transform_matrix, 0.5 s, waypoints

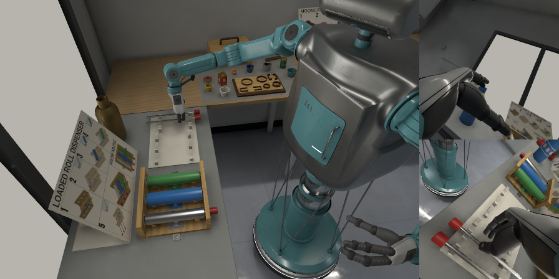R 442 -495 847, -10 -38 -92, 23 89 -39, 20, tips 15 29 125, 21 64 125, 4 64 125. L 268 320 1063, 61 -79 -7, -73 -53 -43, 96, tips 15 12 123, 21 -106 124, 4 -106 125. Base. Camera 650 472 1660, -24 -66 -71, -93 37 -4
right matrix: -0.968 0.233 -0.096 0.442 0.252 0.889 -0.382 -0.495 -0.004 -0.394 -0.919 0.847; gripper: 0.020; thumb: 0.015 0.029 0.125; index: 0.021 0.064 0.125; middle: 0.004 0.064 0.125
left matrix: -0.298 -0.730 0.615 0.268 -0.312 -0.534 -0.786 0.320 0.902 -0.426 -0.069 1.063; gripper: 0.096; thumb: 0.015 0.012 0.123; index: 0.021 -0.106 0.124; middle: 0.004 -0.106 0.125
base: 0.000 0.000 0.000

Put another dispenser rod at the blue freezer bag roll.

right matrix: -0.966 0.235 -0.106 0.438 0.258 0.889 -0.378 -0.507 0.005 -0.393 -0.920 0.812; gripper: 0.009; thumb: 0.015 0.035 0.125; index: 0.021 0.059 0.125; middle: 0.004 0.059 0.125
